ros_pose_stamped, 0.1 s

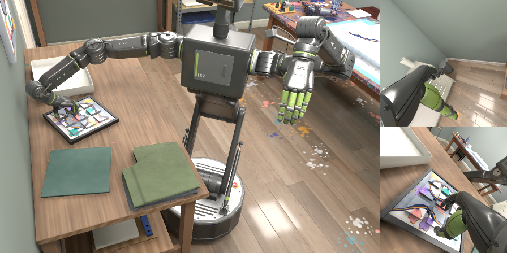R 317 -611 856, 0 1 -100, -88 47 0, 54, tips 15 12 124, 24 81 126, 6 81 126, -10 42 64, -21 39 59. L 498 297 1295, 0 0 -100, -100 0 0, 96, tips 15 12 123, 21 -106 124, 4 -106 125, -13 -107 122, -28 -104 102. Base. Camera 1339 241 1871, -74 -19 -65, -30 95 6
right_pose: {position: {x: 0.3168, y: -0.6110, z: 0.8558}, orientation: {x: -0.514, y: 0.858, z: 0.002, w: 0.003}}
right_gripper: {position: 0.0540}
right_thumb: {thumb_x: 0.0151, thumb_y: 0.0122, thumb_z: 0.1242}
right_index: {index_x: 0.0239, index_y: 0.0811, index_z: 0.1256}
right_middle: {middle_x: 0.0060, middle_y: 0.0814, middle_z: 0.1255}
right_ring: {ring_x: -0.0097, ring_y: 0.0416, ring_z: 0.0640}
right_little: {little_x: -0.0214, little_y: 0.0391, little_z: 0.0590}
left_pose: {position: {x: 0.4982, y: 0.2971, z: 1.2946}, orientation: {x: 0.707, y: -0.707, z: -0.001, w: 0.001}}
left_gripper: {position: 0.0960}
left_thumb: {thumb_x: 0.0151, thumb_y: 0.0120, thumb_z: 0.1231}
left_index: {index_x: 0.0211, index_y: -0.1056, index_z: 0.1242}
left_middle: {middle_x: 0.0040, middle_y: -0.1062, middle_z: 0.1253}
left_ring: {ring_x: -0.0125, ring_y: -0.1069, ring_z: 0.1215}
left_little: {little_x: -0.0281, little_y: -0.1044, little_z: 0.1022}
base: {forward: 0.0000, left: 0.0000, turn_left: 0.000}

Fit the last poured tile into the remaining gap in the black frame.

right_pose: {position: {x: 0.3139, y: -0.6083, z: 0.8622}, orientation: {x: -0.522, y: 0.853, z: 0.003, w: 0.003}}
right_gripper: {position: 0.0856}
right_thumb: {thumb_x: 0.0151, thumb_y: -0.0058, thumb_z: 0.1242}
right_index: {index_x: 0.0238, index_y: 0.0981, index_z: 0.1256}
right_middle: {middle_x: 0.0060, middle_y: 0.0994, middle_z: 0.1255}
right_ring: {ring_x: -0.0097, ring_y: 0.0407, ring_z: 0.0655}
right_little: {little_x: -0.0207, little_y: 0.0390, little_z: 0.0595}
left_pose: {position: {x: 0.4981, y: 0.2969, z: 1.2946}, orientation: {x: 0.707, y: -0.707, z: -0.001, w: 0.001}}
base: {forward: -0.0003, left: 0.0000, turn_left: 0.000}
